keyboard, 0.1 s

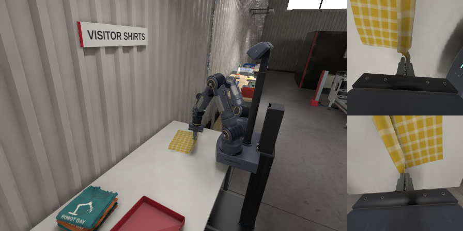R 260 724 1636, -2 100 1, -90 -2 44, 2. L 197 736 1296, -3 100 1, 96 3 -29, 2. Base. Camera 889, 2 39 92, 100 -4 0

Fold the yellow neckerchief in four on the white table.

R> d3 s1 x1 L> d2 f3 s1 x2
